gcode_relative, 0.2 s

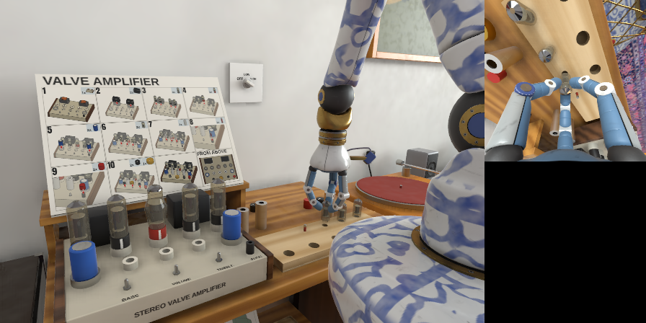R 405 -54 873, 1 0 -100, -51 86 0, 15, tips 0 -15 146, 14 8 145, -14 8 146. Base. Camera -84 456 1151, 84 -48 -25, -49 -87 1

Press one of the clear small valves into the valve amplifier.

G91 G1 X0.1 Y1.8 Z28.6 A0.0 B0.0 C0.0 S0.3
M100 (index) -1.8 -1.3 -2.2
M100 (middle) 1.2 -1.3 -1.4
